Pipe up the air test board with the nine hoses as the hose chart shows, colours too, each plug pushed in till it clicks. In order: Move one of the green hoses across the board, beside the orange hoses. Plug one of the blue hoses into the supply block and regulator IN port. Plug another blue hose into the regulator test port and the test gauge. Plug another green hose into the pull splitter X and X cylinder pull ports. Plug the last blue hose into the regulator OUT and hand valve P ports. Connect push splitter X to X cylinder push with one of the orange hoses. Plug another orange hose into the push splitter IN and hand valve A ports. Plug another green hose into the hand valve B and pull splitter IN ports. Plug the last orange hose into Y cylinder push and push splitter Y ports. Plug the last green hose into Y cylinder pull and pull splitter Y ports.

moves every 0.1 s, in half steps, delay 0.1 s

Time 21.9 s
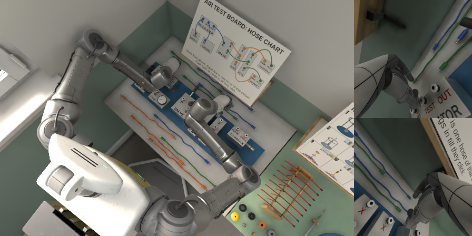C571 R538796358531594484564492576017t516527622i518575624m507547580r489543572e546759270 L469806424472588538433511427011t516469622i518430624m507453580r489457571e396708398

R496506511500496498500 L557518544503496505500e567524482
R473506515503494494500 L540518557508492512500e569526479
R442506527505492493500 L506518574513488517500
R419504537504490491500 L468522583515486517500
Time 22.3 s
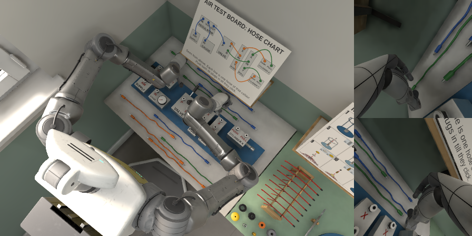C571 R536798361534593485562490578017t516527622i518575624m507547580r489543572e545760272 L478812435467586539435509424015t516471622i517427624m507453580r489457571e408713395

R410502542502490490500e452508558 L444524581513488517500
R416500543500492490500e451502564 L432524576511490514500
R428498543496496491500e446498567 L433526573508492512500
R461514552491504494500e444492567 L450522570499498504500
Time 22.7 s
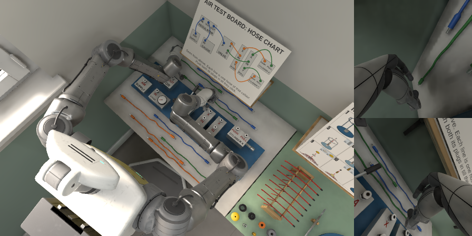C571 R520798370541590488556485581017t516527622i518575624m507547580r489543572e535762282 L468817451453578542441508420015t516471622i517427624m507453580r489457571e411720392

R500534563486512499500e446484567 L473516566489506494500
R532552567485516503500e452480560 L496504554484512487500
R547562562489514504500e457480553 L511496539481514484500
R555560553491512504500 L520490522482514486500
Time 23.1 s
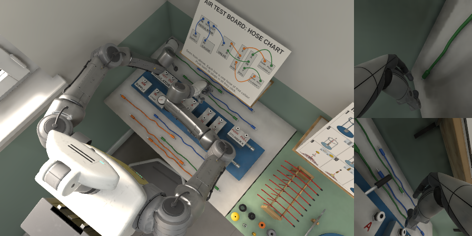C571 R517805382541588477562492578017t516527622i518575624m507547580r489543572e524759296 L462821465455581538439504421015t516471622i517427624m507453580r489457571e409723392

R556554548493510505500 L521490508486512487500
R552544539497508506500 L519496496490510490500
R547536532499506504500 L514502489491508492500
R542526523 L512506480493506495500
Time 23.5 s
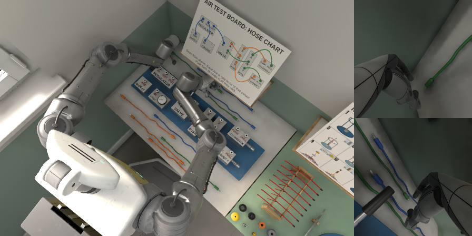C571 R527817392537587467568499573017t516527622i518575624m507547580r489543572e515755305 L467820468465588532433501426015t516471622i517427624m507453580r489457571e407722393

R538518515502502500500 L509508473
R525510507 L507508477
hold
hold
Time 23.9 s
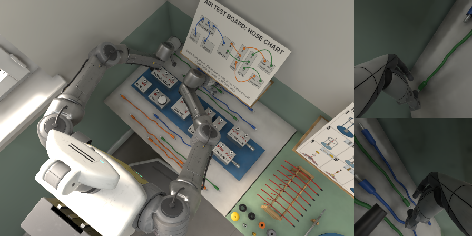C571 R534821397535587466570500572017t516527622i518575624m507547580r489543572e510752310 L469823464468590530431500428015t516471622i517427624m507453580r489457571e406723393

hold
hold
hold
R503498494 L499494494
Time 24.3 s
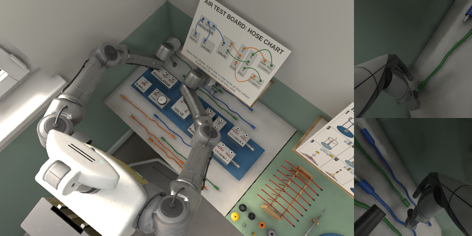C571 R535821397535587467570499572017t516527622i518575624m507547580r489543572e511753309 L469823464468590530431500428015t516471622i517427624m507453580r489457571e407723392

hold
hold
hold
R501510496 L503508494
